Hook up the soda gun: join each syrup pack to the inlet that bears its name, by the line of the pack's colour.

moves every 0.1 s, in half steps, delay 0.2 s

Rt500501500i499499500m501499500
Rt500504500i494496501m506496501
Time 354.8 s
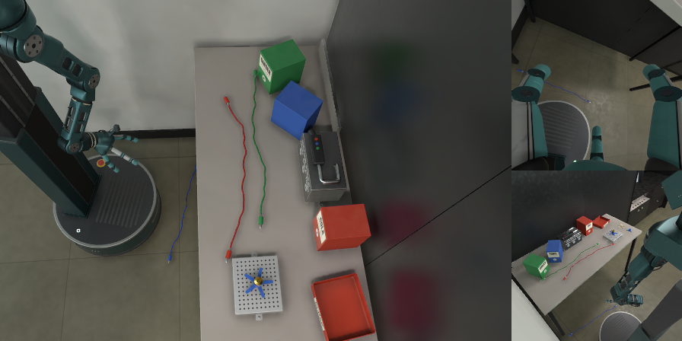C565 R396894443571568483481495402148t500416653i573542653m427542653e372806476

Rt500523506i480488505m520488505
Rt500530507i480488505m520488505
Rt500530505i480488503m520488503
Rt500534499i480488501m520488501
Rt500537493i480488499m520488499
Rt500536488i483490498m517490498
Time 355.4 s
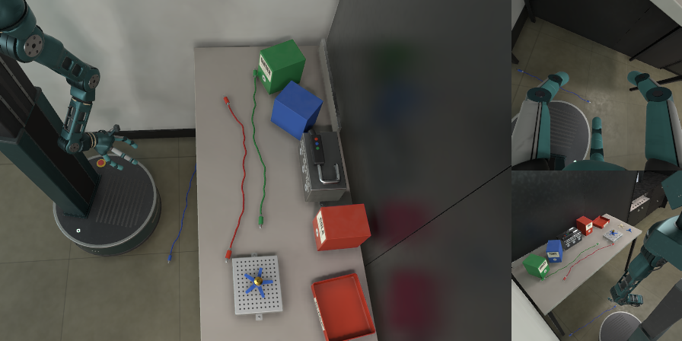C565 R396894443571568483481495402098t500446659i551530658m449530658e372806476

Rt500534483i488493497m512493497
Rt500530479i491495496m509495496
Rt500526477i494497497m506497497
Rt500521480
Rt500516482
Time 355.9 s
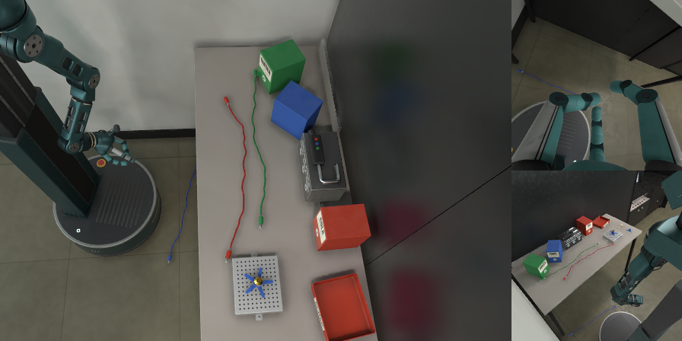C565 R396894443571568483481495402027t500502640i527516655m473516655e372806476

Rt500511480
R500498494500500502500t500506489
R503496486500500506500t500502493
R508492475499500510500t500500495
R513486467499500512500
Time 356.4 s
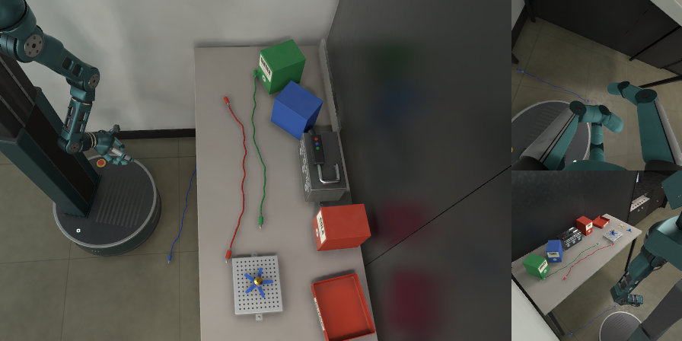C565 R396894443571569483481495402040t500528609i524514653m476514653e371806477

R515482461499500514500t500500496
R520478448497500518500
R527472436496502524500
R534468427494502529500
R538464423493504533500t500500501
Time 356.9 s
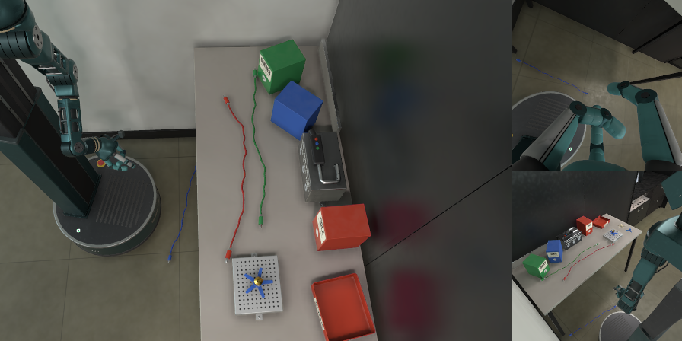C565 R399891433561577482482492402040t500529603i524514653m476514653e352806479

R540462422491504535500
R540462426489506535500t500500502
R541464432487508535500
R539464437487508535500t500501502
R539464441487508535500
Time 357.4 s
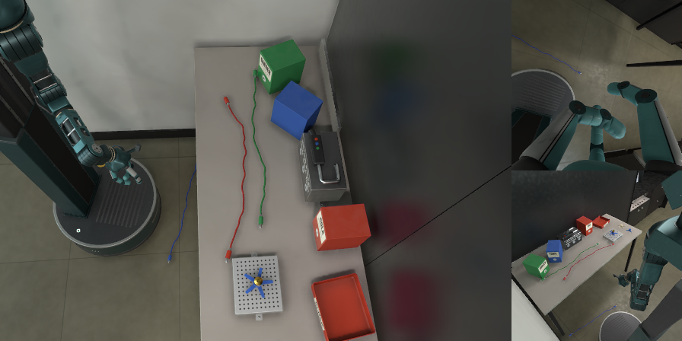C565 R408881413536590474483479404040t500529604i524514653m476514653e345810462

R537466443485508535500
R534470447486506531500
R528474456488504525500
R521480466492504519500
R514486479495504512500
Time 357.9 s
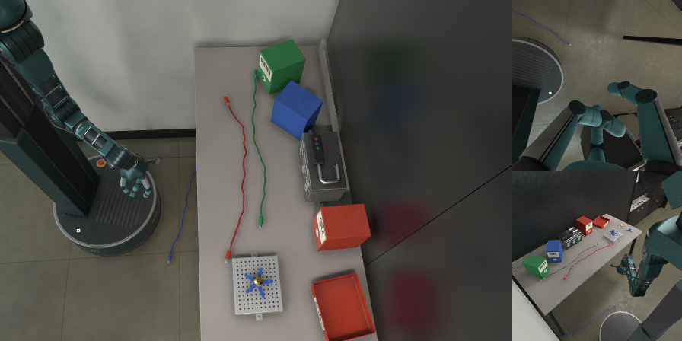C565 R417872397505592461486462409041t500530606i524514653m476514653e360812444

R507492489497502508500
hold
hold
R500500500
hold
